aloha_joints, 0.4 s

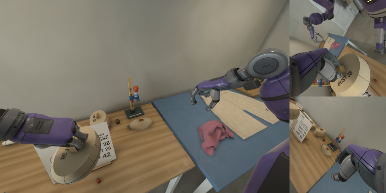R joints 7 66 43 124 84 -89 1, 369 -381 365, -1 0 -100, 94 33 0, 40, tips 15 19 124, 24 74 125, 7 75 125, -10 40 66. L joints 94 61 -65 126 104 -63 -50, 391 100 345, 31 -10 -94, 26 97 -1, 12, tips 16 -34 123, 23 -61 124, 7 -61 124, -10 -42 56. Torso joints 477. Base. Camera 146 -33 644, 76 -31 -57, -38 -93 0
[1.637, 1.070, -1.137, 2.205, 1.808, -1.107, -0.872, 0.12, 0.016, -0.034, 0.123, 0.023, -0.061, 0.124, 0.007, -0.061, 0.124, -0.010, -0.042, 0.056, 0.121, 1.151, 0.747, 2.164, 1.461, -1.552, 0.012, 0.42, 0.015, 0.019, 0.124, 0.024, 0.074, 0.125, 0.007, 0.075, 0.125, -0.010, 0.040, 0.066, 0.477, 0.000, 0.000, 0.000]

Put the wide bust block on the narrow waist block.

[1.636, 1.074, -1.136, 2.207, 1.810, -1.107, -0.873, 0.00, 0.019, -0.064, 0.109, 0.021, -0.045, 0.117, 0.005, -0.046, 0.117, -0.010, -0.042, 0.056, 0.120, 1.148, 0.750, 2.169, 1.460, -1.553, 0.014, 0.42, 0.015, 0.019, 0.124, 0.024, 0.075, 0.125, 0.007, 0.075, 0.125, -0.010, 0.040, 0.066, 0.477, -0.001, 0.054, 0.242]
